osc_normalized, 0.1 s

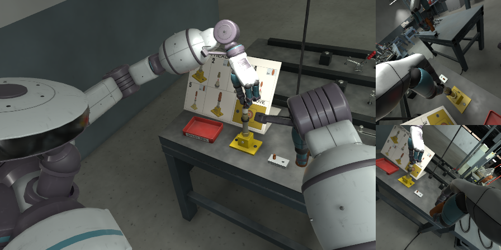R 663 -223 301, 0 0 -100, 90 44 0, 19, tips 22 38 153, 30 81 155, 6 75 155. L 793 111 220, 0 -1 -100, 10 99 -1, 0, tips 22 -45 153, 24 -73 155, 9 -55 93. Camera 199 -498 849, 38 67 -64, 80 -59 -14

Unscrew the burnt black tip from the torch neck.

[0.000, 0.000, 0.000, 0.000, 0.000, 0.000, 0.93, 0.000, 0.000, 0.000, 0.000, 0.000, 0.000, 0.000, 0.000, 0.000, 0.000, 0.000, 0.000, -0.002, -0.003, 0.161, 1.00, 0.003, -0.032, -0.012, 0.004, 0.025, -0.013, 0.000, 0.003, -0.006]
